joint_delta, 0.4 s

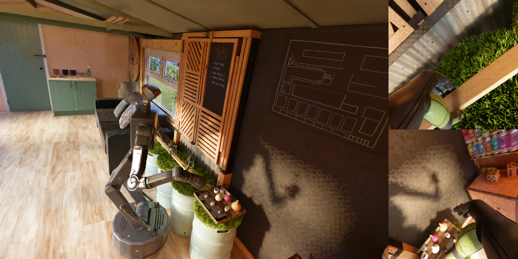R joints -7 35 37 112 -109 67 -131, 447 -401 1021, 45 76 -47, 81 -57 -14, 96, tips 15 -12 123, 21 106 124, 4 106 125, -13 107 122, -28 104 102. L joints -9 59 -38 51 7 5 79, 262 615 617, -1 -2 -100, -92 -40 2, 34, tips 15 -21 124, 21 -69 125, 4 -69 125, -12 -69 121, -27 -69 109. Torso joints 468. Base. Camera 207 -1434 1761, 12 92 -37, 99 -9 11

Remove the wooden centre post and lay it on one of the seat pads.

R500500500500500500500500 L508495494489499505500485t502457481i499524492m500514495r500505498l499501500
